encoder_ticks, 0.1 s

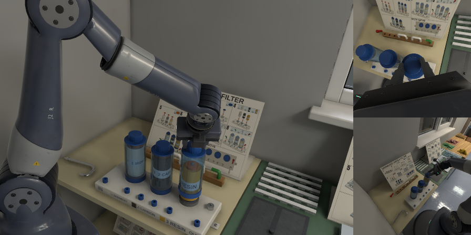R joints 44 21 99 40 56 -97, 442 -200 239, 48 28 -83, 51 -86 1, 43. Torso joints 465. Base. Camera -217 -490 686, 79 42 -45, 50 -87 6
2547,2291,3176,2507,2689,949,43,465,0,0,2048

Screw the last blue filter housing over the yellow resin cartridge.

2548,2305,3187,2517,2669,930,33,465,0,0,2048
